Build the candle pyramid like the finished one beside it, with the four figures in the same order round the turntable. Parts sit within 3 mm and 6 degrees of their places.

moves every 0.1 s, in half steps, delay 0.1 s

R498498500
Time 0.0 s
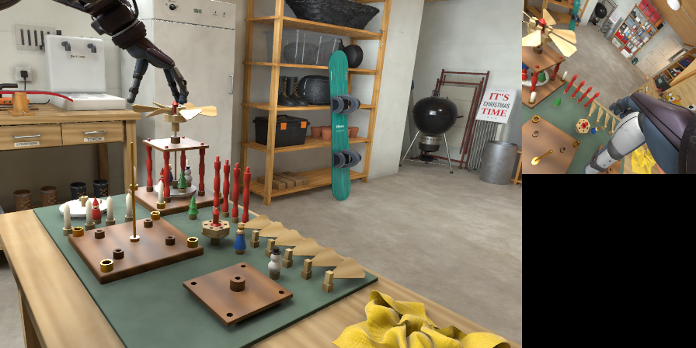C515 R451514453500600500583500556081t513490603i518589604m503590605r489590602l476588586e423472372

hold
Ri501500500r500491501l500498501
R496500502m501500500r500464495l502480506
Ri502500500m502500500r502446473l505455497
Rr502457456l506449473
Rl503468461
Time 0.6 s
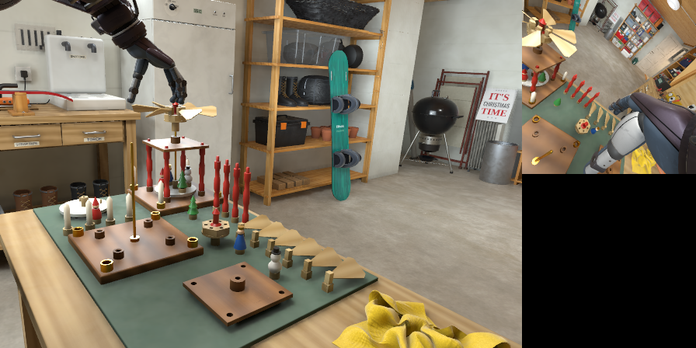C515 R451514453500600500583500556081t513490603i520589604m505590605r491536577l481542582e423472372

Rl502490471
Rl500500486
Rr500500496l501500495
R498494500r500501497l500501498
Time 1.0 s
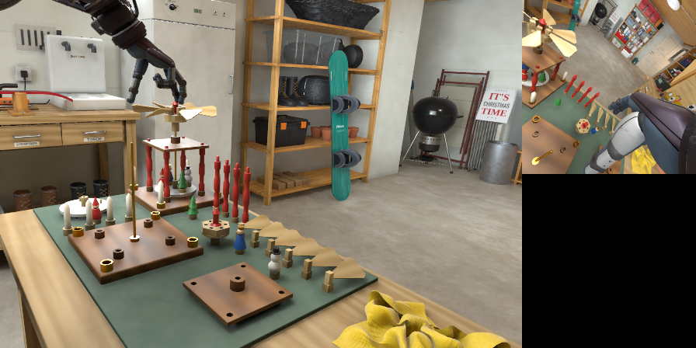C515 R451514453500600500583500556081t513489603i520589604m505590605r491533558l482532551e423472372

R498478500r500501497l500500499e500482498
R496462500e500464498
R496454500e500454500
R496458500e500456500
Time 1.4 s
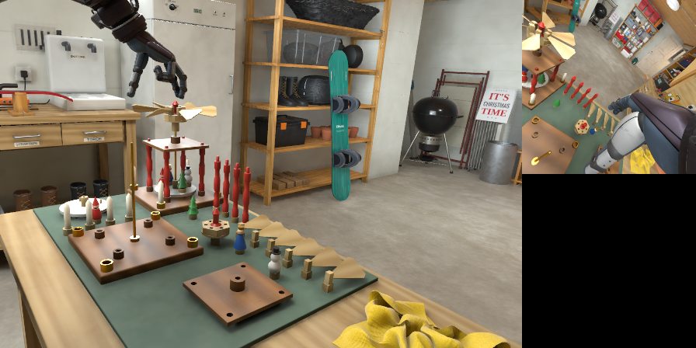C515 R451508453500600500583500556081t513489603i520589604m505590605r491534556l482533550e423466372

R498470500e502468500
hold
hold
hold
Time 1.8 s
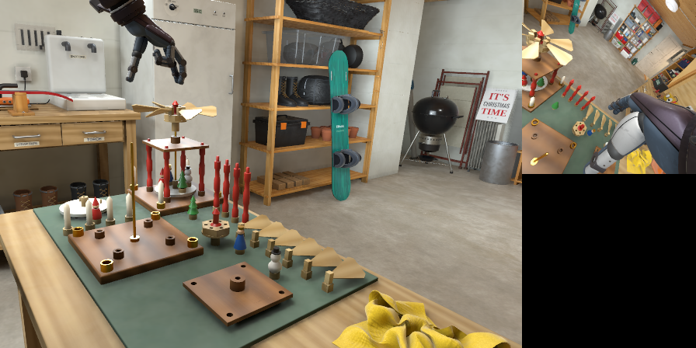C515 R451504453500600500583500556081t513489603i520589604m505590605r491534556l482533550e423462372

hold
R496498502
hold
R495500511
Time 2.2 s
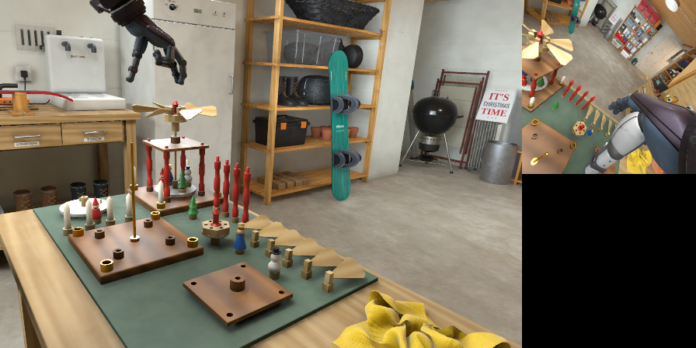C515 R451504453500600500583500556081t513489603i520589604m505590605r491534556l482533550e423462372

R488500536504504502500
R472502578510508503500
R455508616515510504500e484494594
R439516638517510508500e477498613
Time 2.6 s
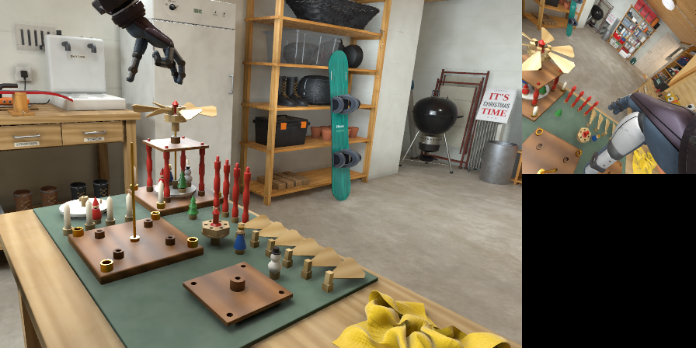C515 R447505466498600506585499552081t513489603i520589604m505590605r491534556l482533550e422461384

R427522641519510510500e471506614
R425524621519508512500e471512598
R439518585515504508500
R465508544509502505500
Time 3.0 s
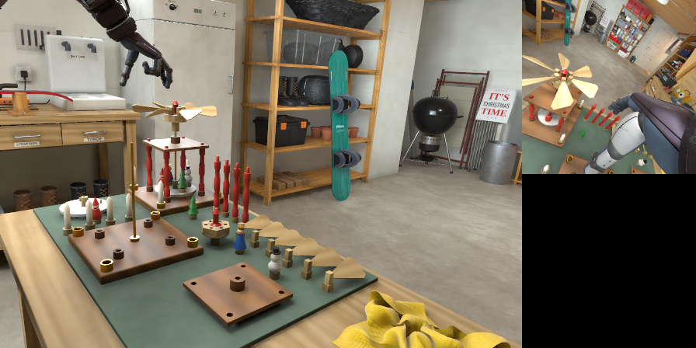C515 R432510492491598518588499548081t513489603i520589604m505590605r491534556l482533550e417463404

R487502513
hold
hold
hold
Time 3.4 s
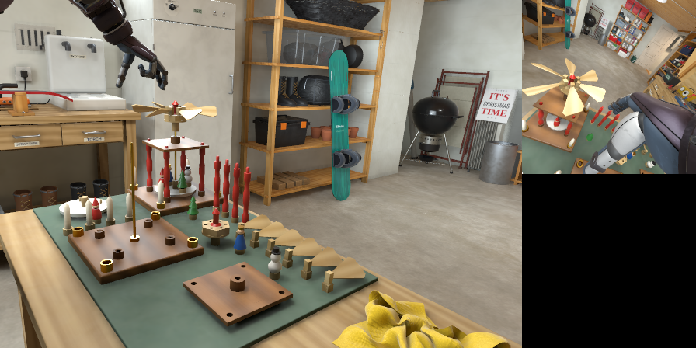C515 R432510493491598519588499547081t513489603i520589604m505590605r491534556l482533550e416463405

R496498500
hold
R494498501
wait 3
B500498503
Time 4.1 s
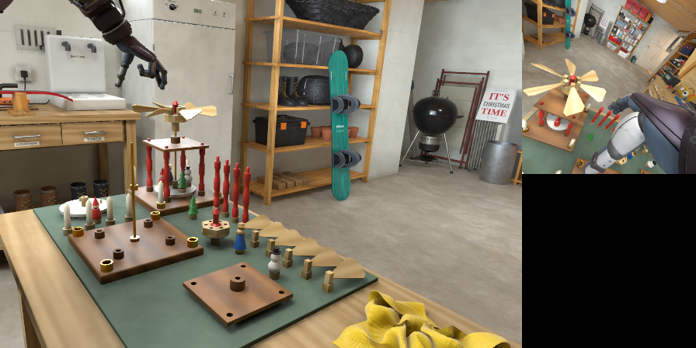C515 R431510493491598519588499547081t513489603i520589604m505590605r491534556l482533550e416463405

B500490512
B501479525
B501467538
B502458549
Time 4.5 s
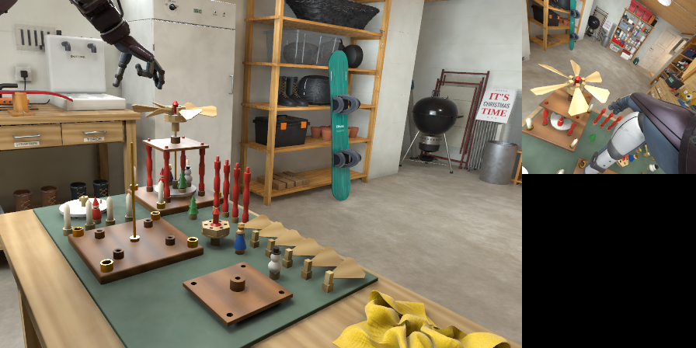C515 R429510494490598518585499553081t513489603i520589604m505590605r491534556l482533550e420463405

B503450559
B504443567
B504438573
B505436576
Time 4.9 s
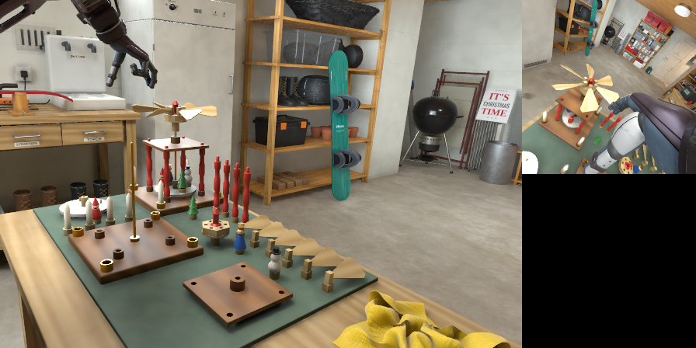C515 R424510494486598516573499568081t513489603i520589604m505590605r491534556l482533550e432463405

B505437576
B505438574
B504441570
B504448562
